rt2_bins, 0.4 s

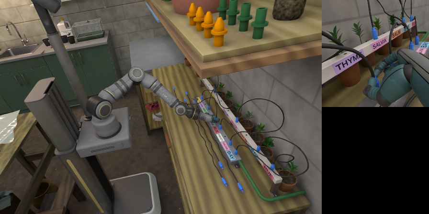R 675 -51 52, 83 20 -52, 30 -95 11, 0, tips 17 30 89, 16 45 91, 6 37 53. Base. Camera 316 -849 814, 5 80 -60, 98 -16 -13

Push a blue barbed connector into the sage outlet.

0 126 127 134 128 128 128 217 127 115 132 125 144 132 127 128 134 128 128 128
